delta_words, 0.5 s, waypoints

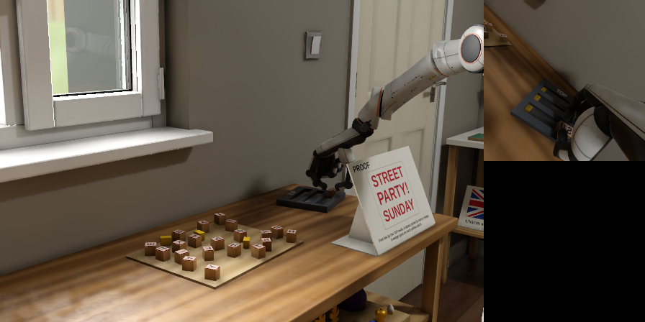R 266 438 1613, 1 100 -4, -89 3 45, 10, tips 24 45 155, 25 88 157, 9 63 99, -14 60 87, -30 56 79. Base. Camera 1218, 0 21 98, 100 -1 0

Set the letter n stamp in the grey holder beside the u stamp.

R left 27 up 25 near 72 tipaway 1 cw 14 open 3t500498500i499502499m500499505r500500505l500500505 B500500500
